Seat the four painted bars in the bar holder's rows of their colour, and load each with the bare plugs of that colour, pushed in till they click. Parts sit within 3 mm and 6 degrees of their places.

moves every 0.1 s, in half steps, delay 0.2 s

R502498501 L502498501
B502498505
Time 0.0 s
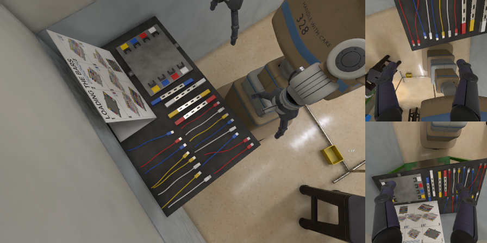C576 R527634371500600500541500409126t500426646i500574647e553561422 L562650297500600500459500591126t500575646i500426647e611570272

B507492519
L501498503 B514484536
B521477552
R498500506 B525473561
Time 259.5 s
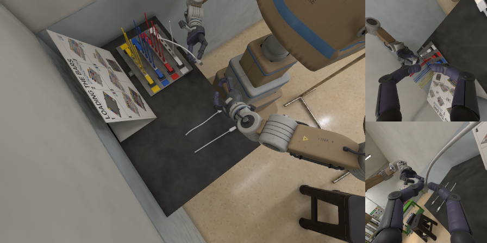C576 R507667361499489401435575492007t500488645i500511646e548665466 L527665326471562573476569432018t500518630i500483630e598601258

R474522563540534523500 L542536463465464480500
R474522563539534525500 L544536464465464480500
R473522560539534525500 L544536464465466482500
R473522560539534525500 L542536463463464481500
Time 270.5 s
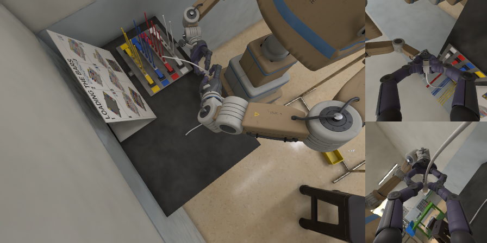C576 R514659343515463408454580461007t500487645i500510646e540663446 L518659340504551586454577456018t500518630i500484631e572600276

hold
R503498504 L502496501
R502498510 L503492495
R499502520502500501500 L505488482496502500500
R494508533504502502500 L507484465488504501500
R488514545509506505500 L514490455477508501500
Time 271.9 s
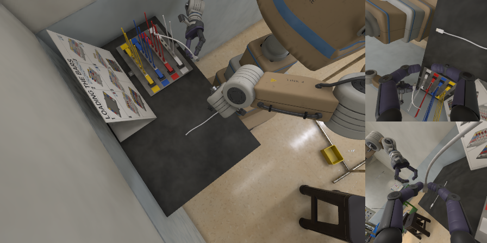C576 R503669368490501400431572507007t500487645i500510646e553665473 L530666319513593535446536424019t500518630i500483631e572576281

R474520559534528522500 L525534495469456507500
R474518559534528522500 L521532504479450510500
R472518558534528522500 L518530509486446511500
R472520558534530522500 L515530510488444510500
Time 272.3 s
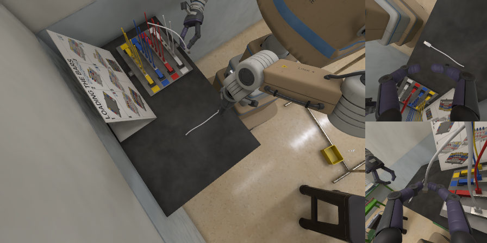C576 R496674381469521408425554538007t500487645i500510646e560663482 L534673317502599514471514405019t500518630i500483631e573576280

R474520559534530522500 L514530512490446511500
R475520557534528522500 L514530512490446511500
R472522558534530522500 L513530514489444512500e478520520
R470524554532530521500 L511530513489444512500e473518531
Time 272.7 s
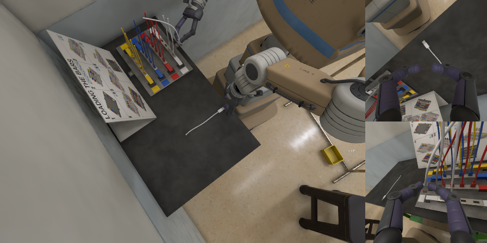C576 R491679392449534421428533561007t500487645i500510646e567662484 L536680319492599506504506400019t500518630i500483631e572580279

R468528549532528521500 L514532512490444511500
R465538536528524519500 L514544512492446511500
R466546514520516513500 L511564510493454510500
R469546495511510506500 L508574506495468506500
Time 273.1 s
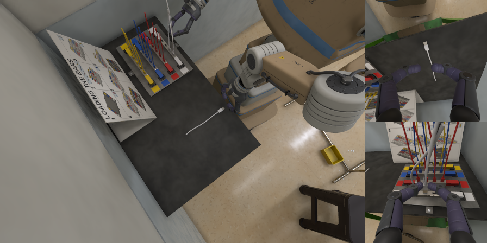C576 R482686405428541444440504580007t500487645i500510646e579665477 L539688321483598492548501412019t500518630i500483631e565587287

R472538488 L504568505496482503500
R481528488 L504556502
R489516490 L502538501
R497508494 L503520499
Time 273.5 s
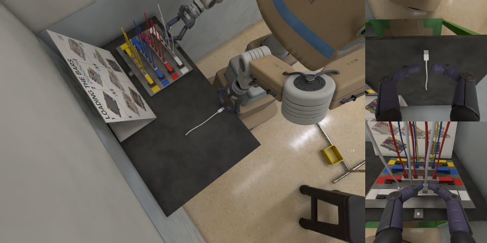C576 R476694404425542449444499583007t500487645i500510646e578667471 L539702322483598486561499421019t500518630i500483631e562598292

hold
L503498499
hold
hold
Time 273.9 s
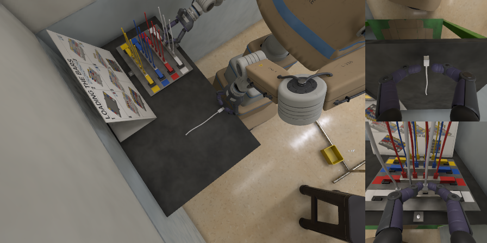C576 R475696403425542449444499583007t500487645i500510646e577667469 L539706322482597486561500421019t500518630i500483631e562602292

hold
hold
hold
hold
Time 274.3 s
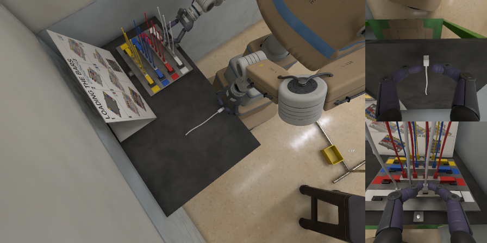C576 R475696403425542449444499583007t500487645i500510646e577667469 L539706322482597486561500421019t500518630i500483631e562602292

R502500501501500503500 L500502500499502502500
R501502503 L499508497
R502502501 L499514497500504500500
R502502501 L498520495500504500500
R502504501 L499522497500504500500
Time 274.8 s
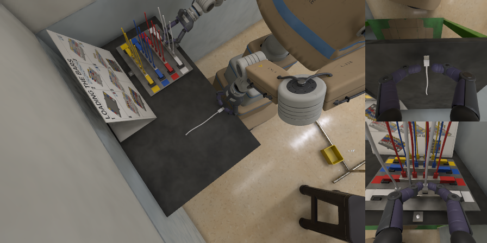C576 R475697403424541449444498583007t500487645i500510646e577667469 L539707322482597486560500420019t500518630i500483631e562603292

R502506501 L499518497
R502506501 L501510498e506520497
R503508499 L502506501e507520495
L502502501
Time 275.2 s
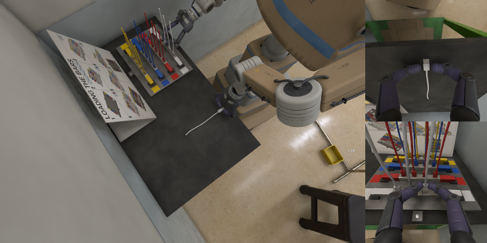C576 R475698403424541449444498583007t500487645i500510646e577667469 L538711321482597486558500419019t500518630i500483631e562606292

R502502501500500500500
R502500501
hold
hold
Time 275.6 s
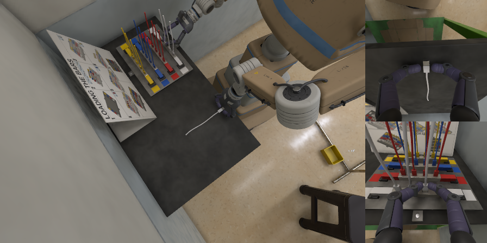C576 R475699403424541449444498583007t500487645i500510646e577667469 L538712321482597486558500419019t500518630i500483631e563609292

R502504501 L503500499t500494500i500505500
R502508501
R502512501 L500500500i500505500
R502514501 Lt500496500i500505500
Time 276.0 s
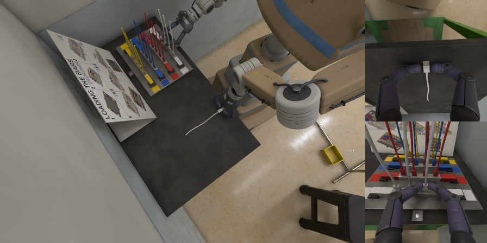C576 R475699403424541449444498583007t500487645i500510646e577667469 L538712321481597486558500419017t500517630i500483631e563609292

R502516501 L502498501t500498498i500506497
R500512500 Lt500494495i500512493
R502510501 Lt500491492i500517488
hold
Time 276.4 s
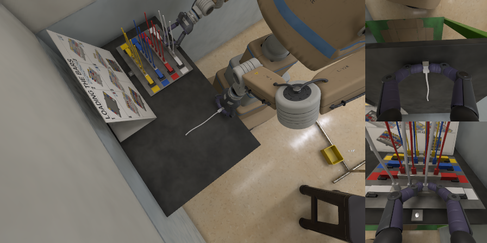C576 R475701403424540449444498583007t500487645i500510646e577667468 L538713321481597486558500419009t500512631i500487631e563609292

Lt500489494i500517490
hold
hold
R502504501t500517492i500474486 L502492501
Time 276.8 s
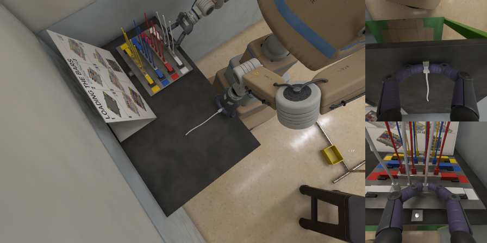C576 R475701403424540449444498583007t500487645i500510646e576667468 L538713321481597487558500419008t500513629i500488630e563609292

R502500501t500505498i500492497 L502482501
R502498501t500499500i500501500 L502466501
R503496504t500497500i500503500 L502450501
R506490510t500495500i500506500 L504434502
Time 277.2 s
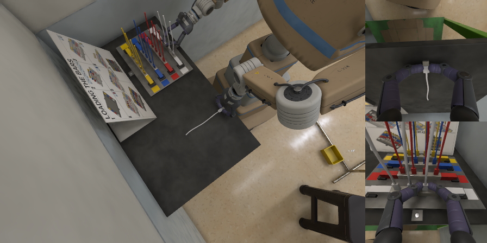C576 R475701403424541449444498583007t500486645i500510646e577667468 L538711321481597487558500419008t500512630i500488631e563608291

R516482517t500486500i500515500 L502424501502502501500
R536466526496498498500t500486500 L497418505508510502500e512436472
R553456523491492495500t500492500i500509500 L492418507516518504500
R553454494479482489500t500500501 L486430509523528508500
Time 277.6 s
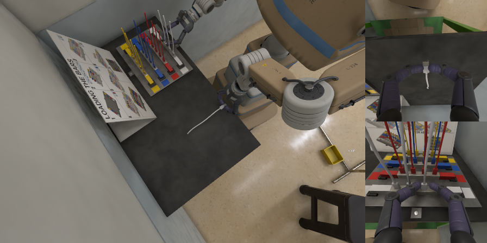C576 R477699405424541449444499583027t500476645i500520646e580666472 L538697322480597488557501418008t500512630i500488631e564596287

R542460459468474483500 L482450509528534508500
R532464442461470480500 L477460509529536509500
R532464438460468477500t500501500 L477460510531536509500
R534466439460468477500 L478462511533536510500
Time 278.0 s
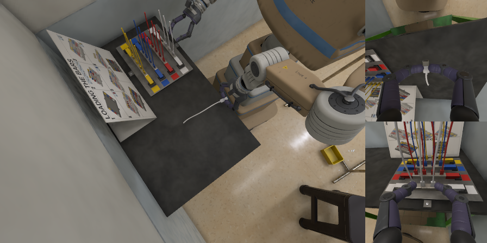C576 R486691403433539436436514575037t500472646i500526646e580663480 L536685324476597506541515410008t500512630i500488631e572590277

R534466439460468477500 L479462510533536510500
R534466439458466476500 L478462511533536510500
R532466438458466476500 L478460511531536509500
R532466438460466477500 L477460510532536512500e514504491
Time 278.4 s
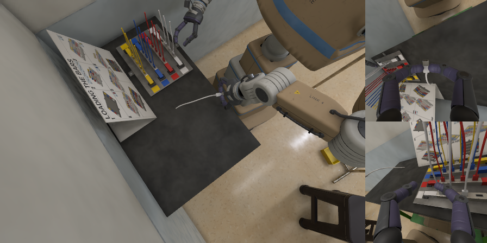C576 R493684390455527415426543552036t500473646i500526646e570663483 L530677327475591533516538409008t500512630i500488631e583591267

R533464436460468477500e445508462 L477462510532536512500
R533466436460468477500 L478464511530536511500
R533470436460468477500 L479466514529536509500
R533464436459468479500 L477460515531536509500
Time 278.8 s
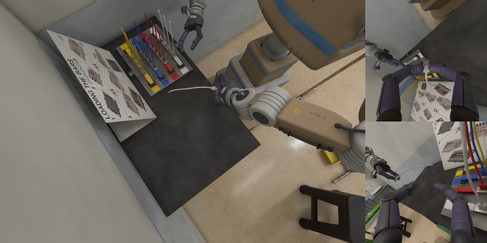C576 R500676377479505402427566519036t500473646i500526646e560663477 L525669330480579559489558419007t500512630i500488630e586592264

R534466434460468477500 L479466514529534509500
R533468436462470478500 L481468515527532509500
R531468437465472480500 L482474518525530508500
R526468437475478487500 L489488526518522505500
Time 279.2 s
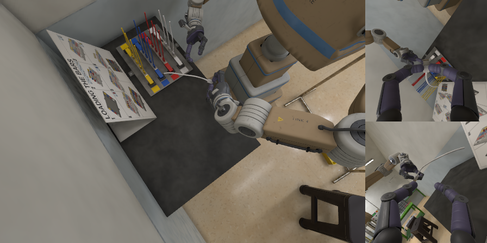C576 R508670363500478403440578482036t500473646i500526646e549666465 L520661333493563577466572439007t500512630i500488630e580595268

R521466439484486492500 L496500534512512504500
R515474454493494496500 L500506530506504501500
R511482470498498499500 L503504520
R505490487
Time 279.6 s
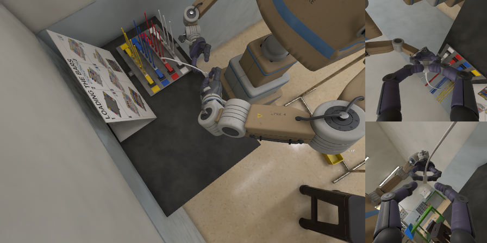C576 R513663349512458410453578458036t500473646i500526646e540664449 L517658338504552585455577455007t500512630i500488630e573597275

R502494496500500500500 L503500504
hold
hold
R502492496507500499500t500506500i500496501
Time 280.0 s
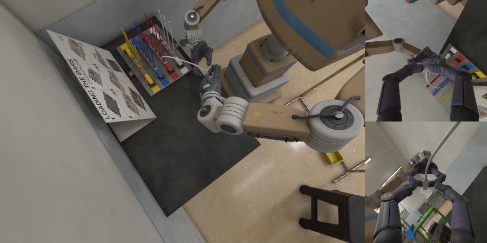C576 R514661345513457411454577456036t500473646i500526646e540663446 L518659340505551586454578457007t500512630i500488630e572599276

R502488492512498499500
R502488492512498499500i500496500
R501490494509498500500t500506500i500494500
R502492496506500501500t500505500i500494500
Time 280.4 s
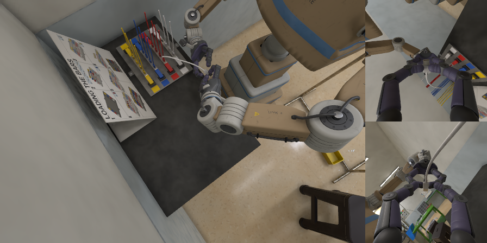C576 R514660344513461409455579459029t500477646i500524647e541664446 L518660340505551586454578456007t500512630i500488630e572599276

Rt500505500
Rt500506500i500494500
Rt500505500i500494500
Rt500505500i500494500
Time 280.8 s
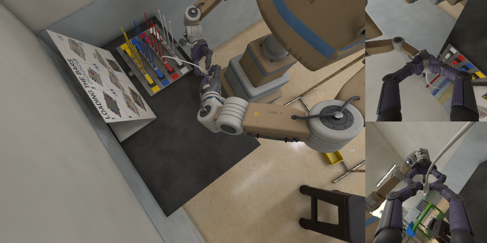C576 R514659343513465407455581463017t500483646i500518647e542664447 L518660340505551586455578456007t500512630i500488630e572599276

Rt500501499i500498499
Rt500511495i500485493
Rt500520489i500471484
Rt500527485i500463477
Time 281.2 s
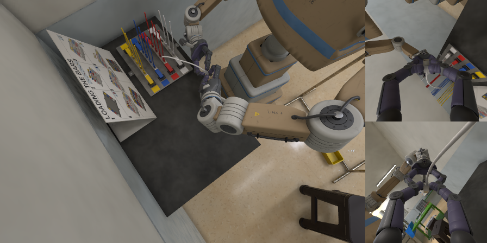C576 R514659343513465407455581463010t500487647i500514648e542664447 L518660340505551586455578456007t500513630i500488630e572599276

hold
Rt500525486 Lt500491494i500513492
Lt500497498i500505498
Lt500501500i500499500
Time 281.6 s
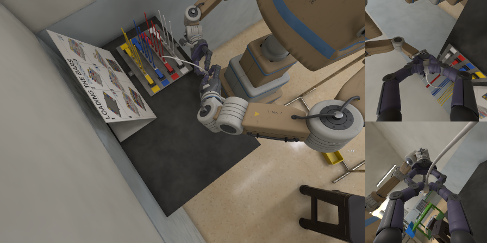C576 R514659343513465407455581463007t500489645i500512646e542664447 L518660340505551586455578456007t500513631i500488630e572599276

Lt500504500i500497500
Lt500506500i500494500
Li500495500
Lt500502500
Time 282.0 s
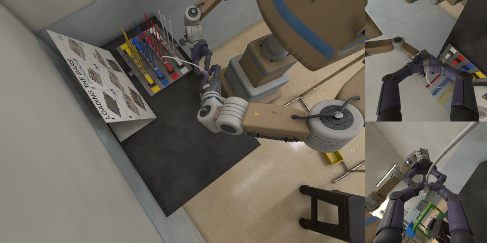C576 R514659343513465407455581463007t500489645i500512646e542664447 L518660340505551586455578456011t500515631i500487630e572599276

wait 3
R501498503
R500500509 L503494499
R500502518 L501492494
R494508537505504503500 L501488485
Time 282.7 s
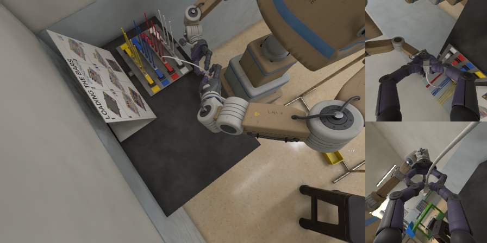C576 R514659343513465407455581463007t500489645i500512646e542664447 L518660340505551586455578456018t500518631i500483631e572599276

R487516556512508506500 L502484479
R477520569522518514500 L501478471
R467520576532526521500 L500476469
R463522580536530526500 L501474464
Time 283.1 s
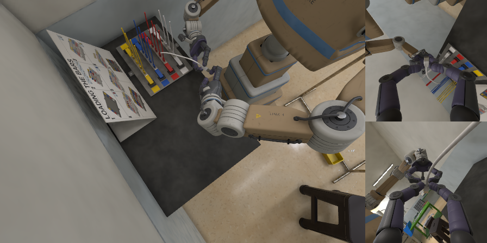C576 R512661350511470405452582468007t500489645i500512646e544665453 L517658337504551586455578456018t500518631i500483631e573597275

R460522581538532527500 L501474462
R461522579539532525500 L501476464
R462522577539532525500 L501476464
R462522577538532527500 L501478469
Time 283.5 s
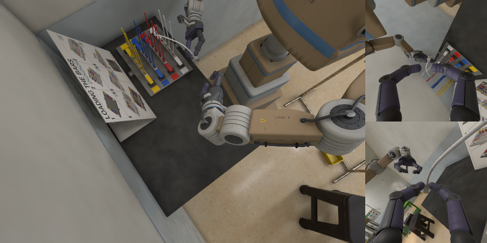C576 R504667366494495400435576500007t500489645i500512646e552666469 L517653329504551586455578456018t500518631i500483631e574594274

R462522577538532527500 L500482475
R461524579540532527500 L500486482
R462524577541532526500 L503490490
R463524575539532525500
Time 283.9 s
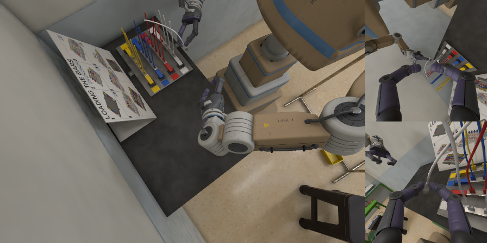C576 R495673383470520407426557536007t500489645i500512646e560663481 L517649322504551586455578456018t500518631i500483631e574591275

R463526575540534527500e545498505
R461526575540534527500
R460530569538532527500
R455544551532528521500
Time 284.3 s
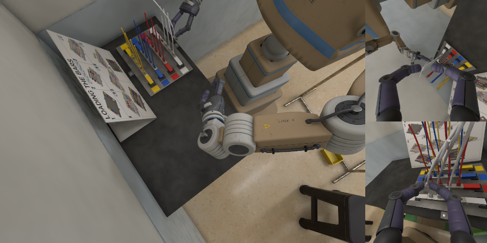C576 R485680401442538428431525568007t500489645i500512646e571661486 L517648321505551586455578456018t500518631i500483631e574590275

R454554528524522515500 L503498499
R460554504513512509500
R471544487506506505500
R481530485
